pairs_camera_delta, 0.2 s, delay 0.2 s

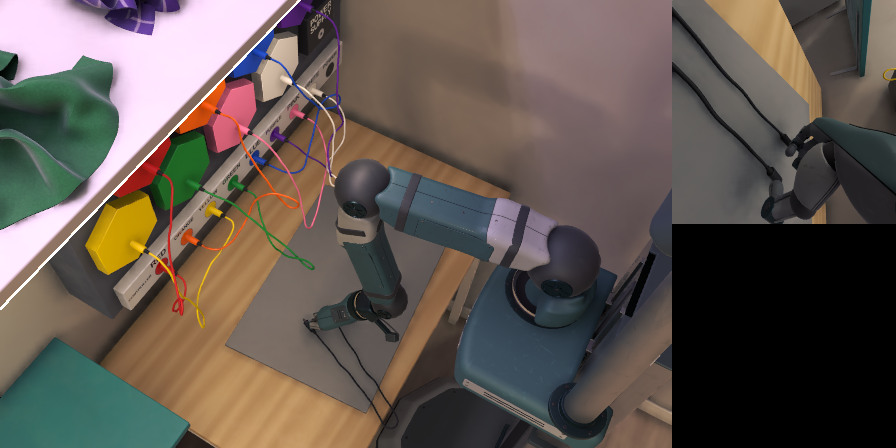R -11 215 1618, -8 6 100, -96 28 -9, 25, tips 16 18 107, 17 73 108, 6 44 75. Base. Camera 1493, 1 -55 -83

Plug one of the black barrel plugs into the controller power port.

position x=+1 y=-4 z=+9 rotation rx=-1.0 ry=-0.9 rz=+4.3 grip=-9 thumb thumb_x=+1 thumb_y=+7 thumb_z=-1 index index_x=+2 index_y=-9 index_z=-2 middle middle_x=+0 middle_y=+0 middle_z=-2 | base forward=+0 left=+0 turn_left=+0.0
